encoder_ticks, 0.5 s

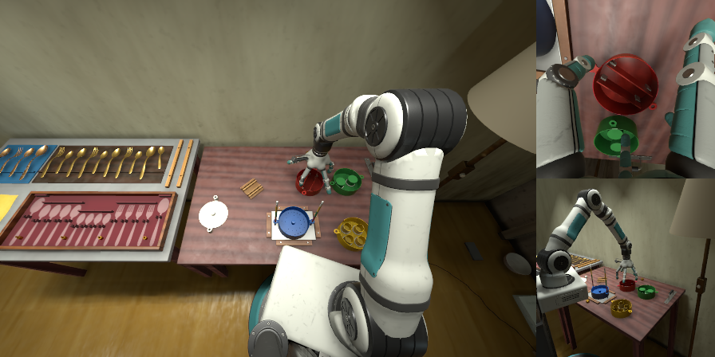R joints -20 37 104 0 39 46, 556 184 99, 0 0 -100, 90 -44 0, 140, tips 0 -78 147, 111 -36 131, 46 63 147, -46 63 146, -113 -37 129. Torso joints 655. Base. Camera 9 211 847, 51 17 -84, 32 -95 0
1817,2466,3233,2047,2494,2576,140,0,-78,147,111,-36,131,46,63,147,-46,63,146,-113,-37,129,655,0,0,2048

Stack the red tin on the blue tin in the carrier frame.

1817,2496,3230,2046,2464,2575,141,0,-78,147,113,-36,130,46,63,147,-46,63,146,-112,-37,130,655,0,0,2048
